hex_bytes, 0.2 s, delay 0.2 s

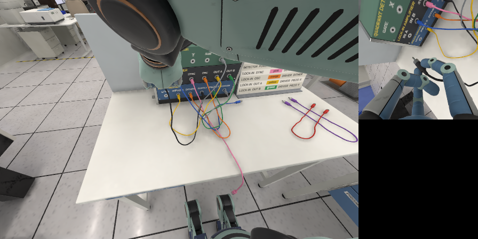R -48 182 313, -10 72 68, 11 69 -72, 20, tips 0 28 102, 12 8 146, -11 6 145. Base. Head -9 49. Camera 1276, 0 75 66, 100 0 0

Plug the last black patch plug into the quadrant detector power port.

800800800800800800F63800800800800800800800800800800711800800800
